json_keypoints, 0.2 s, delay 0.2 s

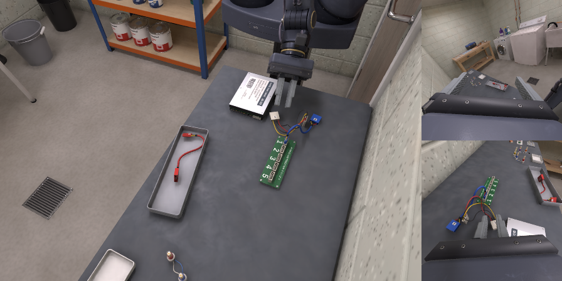R 481 116 874, 80 14 -59, 30 -94 18, 18. L 381 139 1229, 78 -60 -17, -61 -66 -43, 110. Camera 1042 213 1469, -50 -30 -81, -44 90 -6
{"right": {"points": [385.1, 99.6, 945.2, 474.8, 134.1, 870.8, 486.3, 98.1, 877.9]}, "left": {"points": [288.0, 211.7, 1249.8, 341.5, 96.0, 1201.0, 421.2, 182.4, 1256.6]}}

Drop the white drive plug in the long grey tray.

{"right": {"points": [331.1, 177.6, 935.2, 433.5, 200.2, 873.9, 433.9, 161.8, 872.4]}, "left": {"points": [287.3, 212.4, 1249.9, 340.9, 96.7, 1201.1, 420.4, 183.1, 1256.9]}}
